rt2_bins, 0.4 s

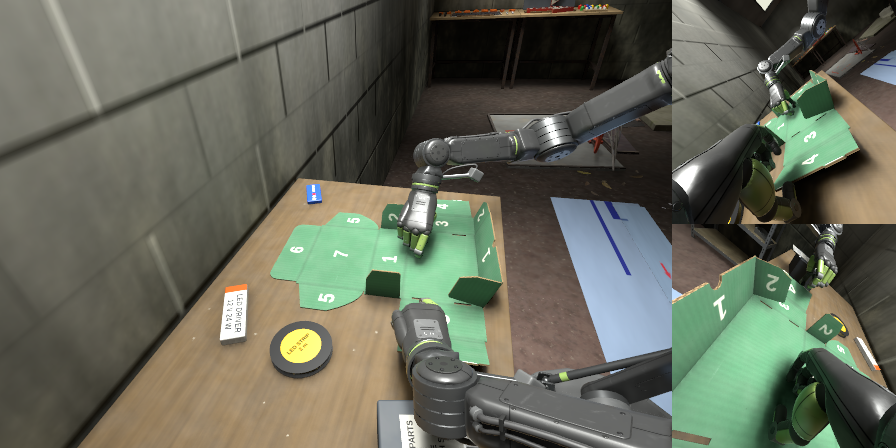R 523 -54 797, 1 -3 -100, 10 99 -3, 21, tips 16 20 106, 17 70 105, 6 44 73, -10 40 64, -21 39 58. L 489 241 839, 15 -38 -91, -20 89 -40, 26, tips 17 -19 106, 16 -75 108, 6 -44 74, -10 -40 66, -21 -39 59. Base. Camera 471 654 1356, 28 -78 -56, -95 -30 -6

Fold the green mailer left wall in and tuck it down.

0 128 128 128 128 128 128 190 128 128 128 128 128 128 128 128 128 128 128 128 128 128 128 128 117 147 111 124 127 202 129 128 128 128 128 128 128 128 128 128 128 128 128 128 128 128 128 128
